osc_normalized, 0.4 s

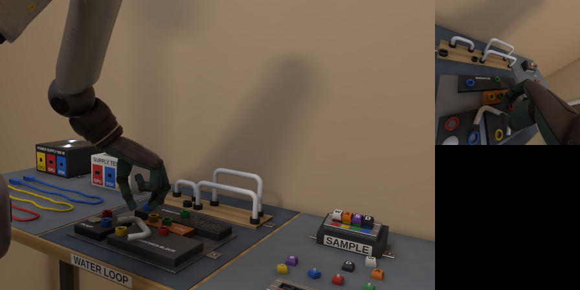R 428 113 76, 3 -3 -100, 91 -41 4, 22, tips 15 28 125, 24 65 125, 7 65 126, -10 41 66, -21 39 60. Camera 20 -558 328, 65 74 -17, 75 -66 4

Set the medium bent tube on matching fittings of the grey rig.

[0.003, -0.001, -0.008, 0.029, 0.032, 0.132, 0.56, 0.000, 0.000, 0.000, 0.000, 0.000, 0.000, 0.000, 0.000, 0.000, 0.000, 0.000, 0.000, 0.000, 0.000, 0.000]
